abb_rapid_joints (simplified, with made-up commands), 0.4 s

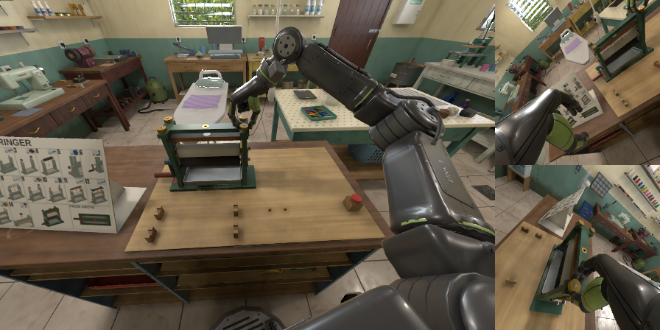R joints 100 43 -74 82 105 -79 -17, 540 -163 279, -1 -1 -100, 51 86 -1, 18, tips 13 31 123, 24 65 125, 6 64 124, -10 40 59, -21 39 54. L joints 131 82 -84 119 103 -94 26, 353 331 340, 0 0 -100, -97 26 0, 40, tips 14 -20 124, 24 -74 126, 7 -75 125, -10 -40 66, -22 -40 59. Torso joints 432. Base. Head -18 42. Camera 103 -26 528, 70 -24 -67, -32 -95 0
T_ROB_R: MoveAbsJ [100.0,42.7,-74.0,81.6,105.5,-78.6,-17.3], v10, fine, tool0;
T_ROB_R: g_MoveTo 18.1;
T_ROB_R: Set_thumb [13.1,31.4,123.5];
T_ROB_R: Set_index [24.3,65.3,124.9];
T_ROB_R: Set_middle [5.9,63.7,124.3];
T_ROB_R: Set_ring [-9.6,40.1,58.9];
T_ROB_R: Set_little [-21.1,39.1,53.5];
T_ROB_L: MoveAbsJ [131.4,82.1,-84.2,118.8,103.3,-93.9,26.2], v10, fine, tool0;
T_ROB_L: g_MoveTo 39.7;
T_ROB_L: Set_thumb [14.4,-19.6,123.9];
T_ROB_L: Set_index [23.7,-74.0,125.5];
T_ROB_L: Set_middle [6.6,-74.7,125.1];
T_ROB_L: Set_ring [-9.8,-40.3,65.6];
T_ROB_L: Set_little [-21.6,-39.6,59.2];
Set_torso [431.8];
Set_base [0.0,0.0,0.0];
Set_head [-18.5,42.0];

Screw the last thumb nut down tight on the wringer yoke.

T_ROB_R: MoveAbsJ [109.0,43.1,-84.7,97.8,80.4,-80.2,45.5], v200, fine, tool0;
T_ROB_R: g_MoveTo 3.2;
T_ROB_R: Set_thumb [18.2,46.2,118.4];
T_ROB_R: Set_index [22.4,56.6,122.5];
T_ROB_R: Set_middle [6.0,56.4,122.2];
T_ROB_R: Set_ring [-10.6,41.9,56.6];
T_ROB_R: Set_little [-21.1,40.3,51.9];
T_ROB_L: MoveAbsJ [131.4,81.9,-84.1,118.5,103.3,-94.0,26.1], v10, fine, tool0;
T_ROB_L: g_MoveTo 39.9;
T_ROB_L: Set_thumb [14.5,-19.4,123.9];
T_ROB_L: Set_index [23.7,-73.7,125.5];
T_ROB_L: Set_ring [-9.8,-40.2,65.4];
T_ROB_L: Set_little [-21.3,-39.5,58.6];
Set_torso [430.5];
Set_base [0.0,0.1,0.0];
